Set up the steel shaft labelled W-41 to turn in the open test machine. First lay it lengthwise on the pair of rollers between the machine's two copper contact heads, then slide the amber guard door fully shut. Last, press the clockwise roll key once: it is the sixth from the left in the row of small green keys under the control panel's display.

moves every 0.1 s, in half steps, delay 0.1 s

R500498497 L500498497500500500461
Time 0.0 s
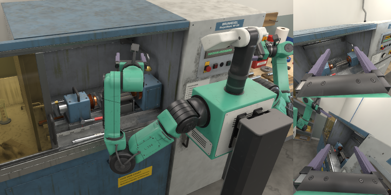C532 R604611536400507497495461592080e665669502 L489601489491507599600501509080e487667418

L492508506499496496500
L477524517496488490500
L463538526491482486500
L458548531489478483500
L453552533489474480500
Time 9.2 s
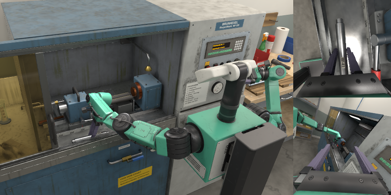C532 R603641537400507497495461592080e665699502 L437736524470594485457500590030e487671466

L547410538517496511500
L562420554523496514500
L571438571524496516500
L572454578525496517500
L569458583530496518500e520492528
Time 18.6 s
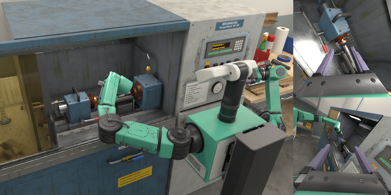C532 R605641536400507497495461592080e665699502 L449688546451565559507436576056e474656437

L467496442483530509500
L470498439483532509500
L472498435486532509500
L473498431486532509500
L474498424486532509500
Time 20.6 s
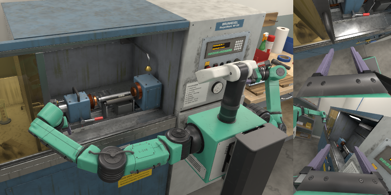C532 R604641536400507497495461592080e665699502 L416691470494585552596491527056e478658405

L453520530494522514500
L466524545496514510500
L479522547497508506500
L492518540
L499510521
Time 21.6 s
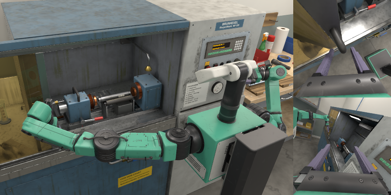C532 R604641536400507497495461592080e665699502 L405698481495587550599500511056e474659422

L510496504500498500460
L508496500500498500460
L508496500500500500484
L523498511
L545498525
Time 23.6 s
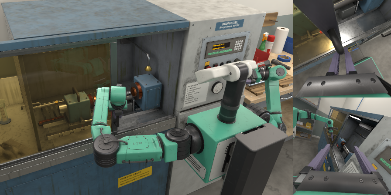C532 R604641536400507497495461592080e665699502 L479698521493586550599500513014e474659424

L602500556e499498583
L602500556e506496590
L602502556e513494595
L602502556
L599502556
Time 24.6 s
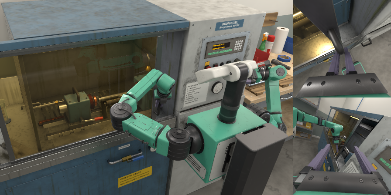C532 R604641536400507497495461592080e665699502 L531698550493587550599500513014e489656471

L586502549
L568502539
L550502530501502501500
L534502520
L524502516
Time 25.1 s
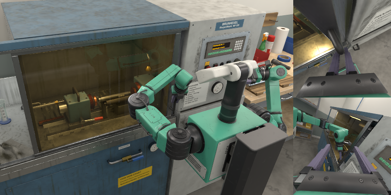C532 R605641536400507497495461592080e665699502 L550698561494587549599500512014e503655483

L520502514
L517504511
L511504508
L511504508
hold
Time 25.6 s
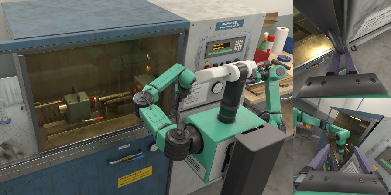C532 R603641535400507497495461592080e665699502 L553698562494587549599500513014e506655484

hold
L510502507501502501536
L507502507
hold
L506504506
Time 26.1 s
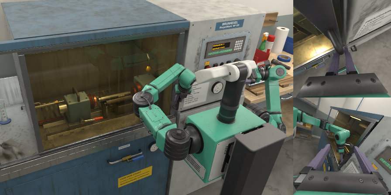C532 R605641536400507497495461592080e665699502 L554699563494587550599500512046e506655485

L496500499
L491496492
L493488476
R497498494 L500482460
L508478446
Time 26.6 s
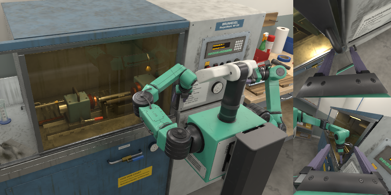C532 R604641536400507497495461592080e665699502 L554697559494586550599500512050e503654483

L511478438
L508480438
L507482445
L503490466
L500496486
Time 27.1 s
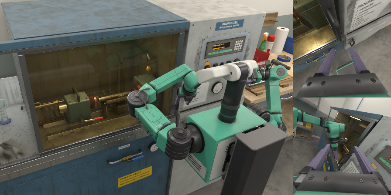C532 R605641536400507497495461592080e665699502 L556693546494586550599500512050e499652480

hold
hold
R499498496
hold
R499498504497504497460
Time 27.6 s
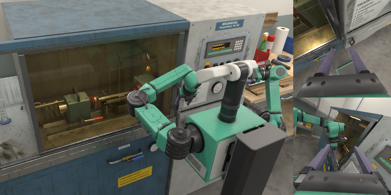C532 R605641536400507497495461592080e665699502 L556693546494587550599501512050e499652480

R501496524493512493460
R504494541487518490460
R506492551484524487460
R506492554483526486461
R506494557482528484500
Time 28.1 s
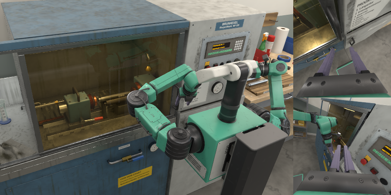C532 R606640548402517512507473596000e670691504 L556693546494587550599501512050e499652480

R506494557482530484500
R506494557482530484500
R507494558482528484500
R507494558483528486500
R507494555483530486500
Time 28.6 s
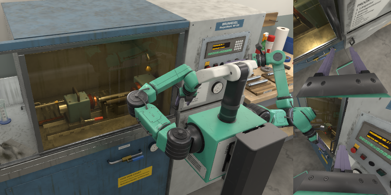C532 R608638566413537534532488594000e675677507 L556693546494587550599501512050e499652480

R509494554482530484500
R509494554482528484500
R506494554483528486500
R506496551484528487500
R506496545484526487500
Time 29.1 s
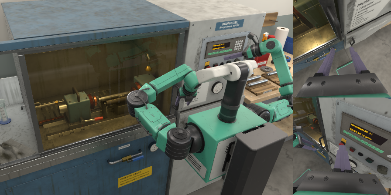C532 R610638581430554546554498584000e676660511 L556693546494587550599501512050e499652480

R507496538489522489500
R506498528491518492500
R503498517494512494500
R501496504497506497500
hold
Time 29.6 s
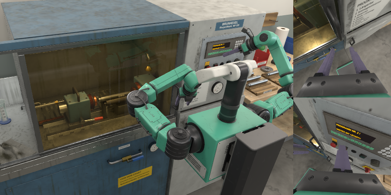C532 R612637587439562550563500577000e674650512 L556693546494587550599501512050e499652480

hold
hold
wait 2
R497498494
hold
hold
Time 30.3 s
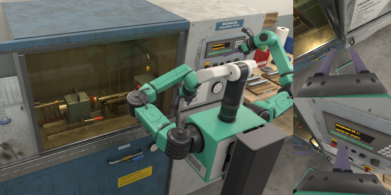C532 R611637587439561550563500577000e675650512 L556693546494587550599501512050e499652480

hold
R496500510
R492500523
R487502524
R486504517
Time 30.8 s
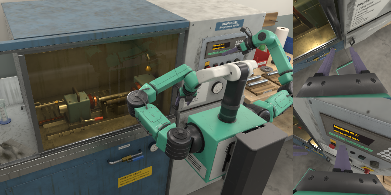C532 R610638591439562550563500577000e673647513 L556693546494587550599501512050e499652480

R486504514
R486502514
R487502516
R487502513
R493500507
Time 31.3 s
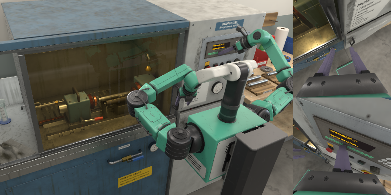C532 R607639595439562550563500577000e671644514 L557693545494586550599501512050e499652480

R494500503
R506496489
R518492470
R527488459
R527484456
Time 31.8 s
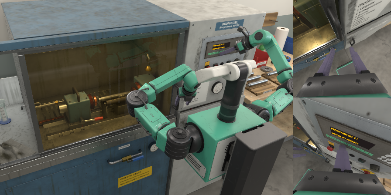C532 R610638591439561550563500577000e674648513 L556693546494587549599500512050e499652480

R517488469
L499498496
hold
hold
hold
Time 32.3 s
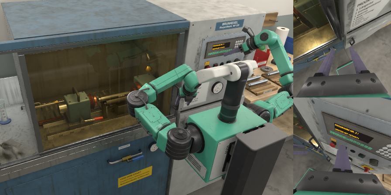C532 R612637588439561550563500577000e674650512 L556693546494587550599501512050e499652480

hold
R501496493
hold
hold
hold
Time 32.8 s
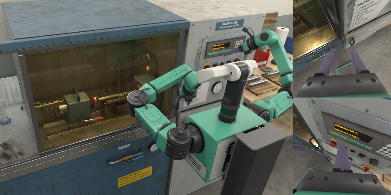C532 R612637588439561550563500577000e674650512 L556693546494587550599501512050e499652480

R511486486500500500540
R524474476500500500540 L500498497
R534464469500500500540
R537462466500500500540
R532466467500500500540
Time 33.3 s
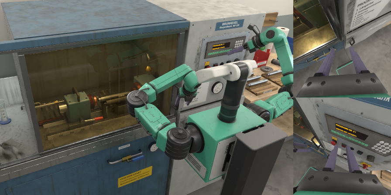C532 R619630582439561550563500577040e675650511 L556693546494587550599501512050e499652480

R524472473499500499540
R514482483
hold
hold
hold
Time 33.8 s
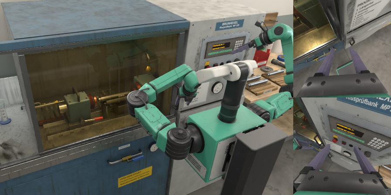C532 R623627579439562550563500577080e675648511 L556693546494587550599501512050e499652480

hold
hold
R499498499
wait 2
R499498496
hold
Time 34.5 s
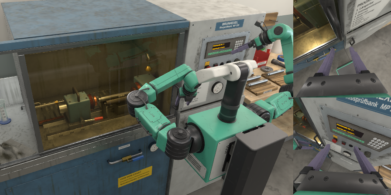C532 R623627579439562550563500577080e675648511 L556693546494587550599501512050e499652480

hold
hold
hold
hold
hold
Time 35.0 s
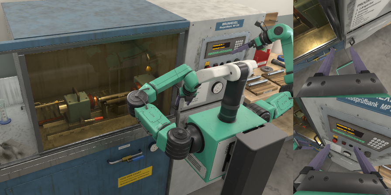C532 R623627579439562550563500577080e675648511 L556693546494587550599501512050e499652480

done
